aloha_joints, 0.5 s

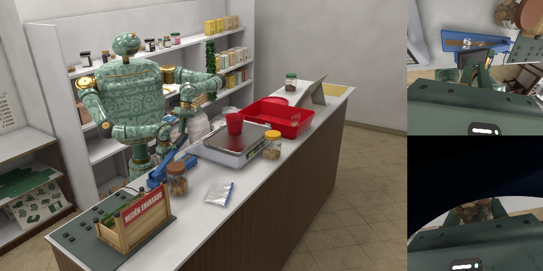R joints 58 -4 -85 75 90 -107 82, 374 86 31, 0 0 -100, 49 -87 0, 53. L joints 80 54 -77 119 112 -92 116, 417 171 232, 16 -29 -94, 39 -86 33, 12. Torso joints 531. Base. Camera 1873 -268 942, -84 32 -44, 38 92 -5
[1.398, 0.940, -1.352, 2.076, 1.956, -1.598, 2.026, 0.11, 1.011, -0.073, -1.476, 1.300, 1.565, -1.863, 1.431, 0.48, 0.531, 0.000, 0.000, 0.000]

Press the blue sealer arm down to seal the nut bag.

[1.199, 0.999, -1.378, 2.081, 1.729, -1.432, 1.904, 0.11, 1.011, -0.074, -1.475, 1.298, 1.566, -1.863, 1.430, 0.48, 0.531, 0.000, 0.000, 0.000]
